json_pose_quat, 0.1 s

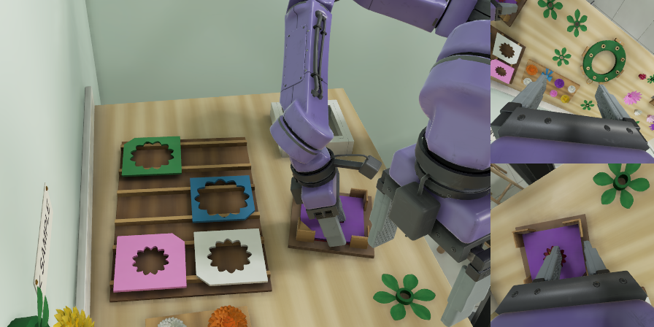R 403 -170 28, -30 23 -93, 60 80 0, 44. L 561 107 314, 0 0 -100, 0 100 0, 94. Base. Camera 893 322 747, -40 -64 -66, -87 50 4
{"right": {"position": [0.403, -0.170, 0.028], "rotation": [0.181, -0.311, -0.931, -0.060], "gripper": 0.044}, "left": {"position": [0.561, 0.107, 0.314], "rotation": [0.000, 0.000, -1.000, 0.000], "gripper": 0.094}, "base": [0.000, 0.000, 0.000]}

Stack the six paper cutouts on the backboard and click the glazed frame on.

{"right": {"position": [0.403, -0.169, 0.031], "rotation": [0.181, -0.311, -0.931, -0.061], "gripper": 0.052}}
